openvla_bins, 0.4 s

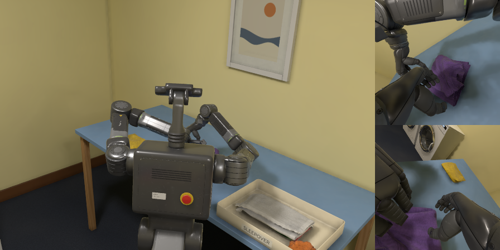R 20 110 1897, 8 93 36, -94 -5 33, 54, tips 15 12 124, 21 81 125, 4 81 125, -12 82 122, -28 84 110. L 30 168 1773, 2 86 51, -40 48 -78, 54, tips 15 -13 125, 21 -81 125, 4 -81 125, -13 -82 122, -28 -84 109. Base. Camera 1721, 3 -92 -40

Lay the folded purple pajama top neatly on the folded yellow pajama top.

117 137 136 127 123 123 143 128 128 128 128 128 128 128 128 128 128 128 128 128 128 128 126 136 134 128 128 128 143 128 128 128 128 128 128 128 128 128 128 128 128 128 128 128 128 128 128
